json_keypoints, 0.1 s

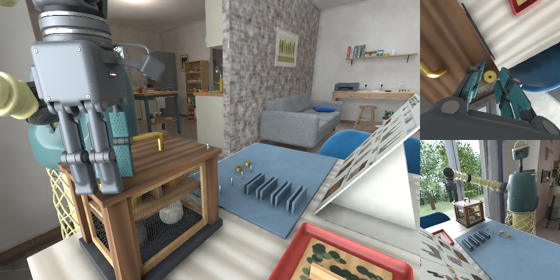R 733 -411 218, 1 0 -100, 53 -85 1, 33. Base. Camera 970 -546 328, -49 82 -29, 86 50 -3
{"arm": {"points": [731.5, -410.7, 338.3, 718.9, -388.8, 218.1, 746.8, -433.6, 218.6]}, "base": [0.0, 0.0, 0.000]}

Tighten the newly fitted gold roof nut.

{"arm": {"points": [731.5, -410.1, 337.8, 711.0, -396.5, 217.4, 755.2, -425.4, 218.2]}, "base": [0.0, 0.2, 0.000]}
